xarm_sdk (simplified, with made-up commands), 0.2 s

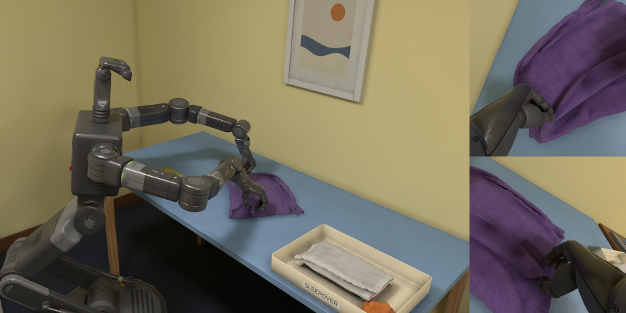R 616 -134 811, 0 0 -100, 100 -5 0, 31, tips 15 24 124, 21 70 126, 4 70 125, -12 70 121, -28 72 109. L 629 129 826, -47 2 -88, -88 4 47, 0, tips 14 -42 126, 18 -56 127, 3 -50 127, -12 -47 122, -27 -49 109. Base. Camera 125 -1656 1721, 24 89 -40, 97 -24 3
right.set_servo_cartesian([615.7, -133.7, 810.8, -179.9, 0.2, 87.2])
right.set_gripper_position(277)
right.move_thumb(15.1, 23.6, 124.5)
right.move_index(20.9, 70.1, 125.6)
right.move_middle(3.9, 69.7, 125.1)
right.move_ring(-12.2, 70.2, 121.4)
right.move_little(-27.6, 72.1, 108.7)
left.set_servo_cartesian([628.7, 128.9, 825.6, 152.1, 0.0, -92.9])
left.set_gripper_position(0)
left.move_thumb(14.1, -42.3, 125.6)
left.move_index(18.3, -55.6, 126.6)
left.move_middle(3.4, -49.9, 126.5)
left.move_ring(-12.5, -46.6, 122.1)
left.move_little(-27.4, -49.0, 109.1)
base.move(0.0, 0.0, 0.0)

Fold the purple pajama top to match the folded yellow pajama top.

right.set_servo_cartesian([614.8, -133.5, 822.5, -179.9, 0.2, 87.2])
right.set_gripper_position(305)
right.move_thumb(15.1, 20.6, 124.5)
right.move_index(20.9, 72.1, 125.6)
right.move_middle(3.9, 72.7, 125.1)
right.move_ring(-12.2, 73.2, 121.4)
right.move_little(-27.6, 75.1, 108.7)
left.move_thumb(19.1, -79.2, 108.2)
left.move_index(19.8, -33.6, 117.3)
left.move_middle(4.9, -38.8, 120.5)
left.move_ring(-12.5, -46.5, 122.1)
left.move_little(-27.1, -49.3, 109.0)
base.move(0.1, -0.2, 0.0)
